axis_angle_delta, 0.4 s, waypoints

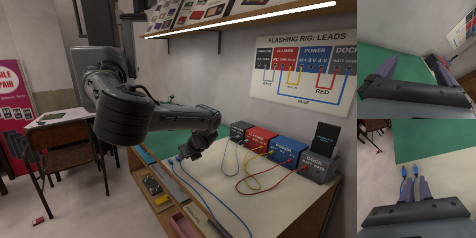R 318 -218 52, -28 61 -74, 90 43 0, 19. L 411 258 104, 98 -19 -7, -13 -87 47, 94. Base. Camera 256 -880 478, 6 93 -36, 100 -8 -3

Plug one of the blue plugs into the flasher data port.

right position: -2.2 1.8 -0.5; rotation: -0.45 0.89 0.01 3.9
base: 0.0 0.0 0.0
